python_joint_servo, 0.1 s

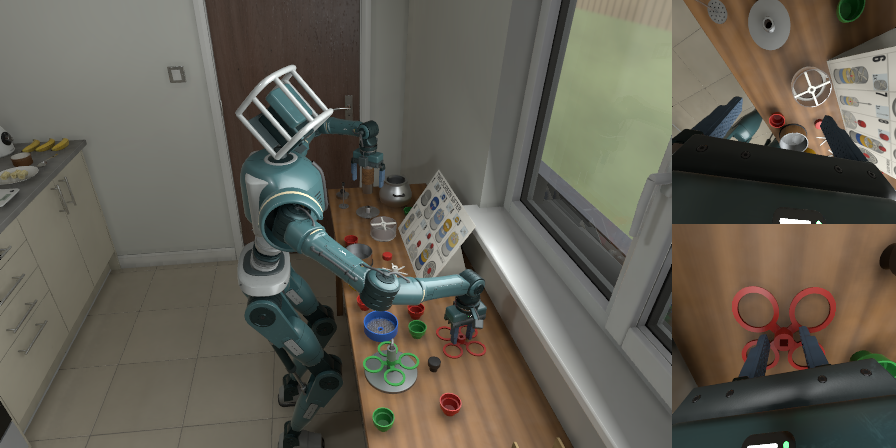R joints 70 48 -86 70 -99 75 -81, 530 -357 20, -1 0 -100, -97 -24 1, 42. L joints 92 75 -80 126 -83 99 -78, 349 303 233, 0 1 -100, 77 -64 -1, 110. Torso joints 411. Base. Camera 80 -1322 1057, 7 85 -53, 99 -10 -3
right.servo_j([1.217, 0.845, -1.508, 1.221, -1.724, 1.308, -1.422])
right.gripper.move(0.042)
left.servo_j([1.603, 1.301, -1.403, 2.198, -1.449, 1.733, -1.354])
left.gripper.move(0.110)
torso.move(0.411)
base.move(0.000, 0.000, 0.000)

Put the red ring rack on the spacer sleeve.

right.servo_j([1.217, 0.843, -1.508, 1.220, -1.724, 1.308, -1.423])
right.gripper.move(0.021)
